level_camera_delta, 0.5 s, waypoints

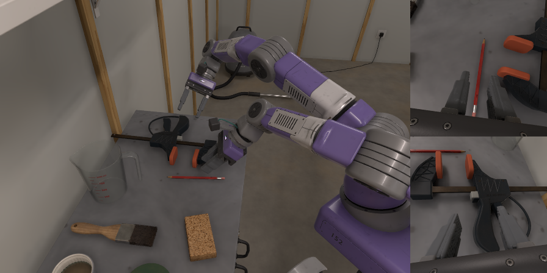R -65 600 848, -41 66 -64, -91 -37 19, 56. L -4 614 606, -64 76 4, 5 0 100, 30. Camera 685, -1 65 76, 100 2 0

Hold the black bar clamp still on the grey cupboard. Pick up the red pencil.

R497505498500500500500 L502505501500500500500
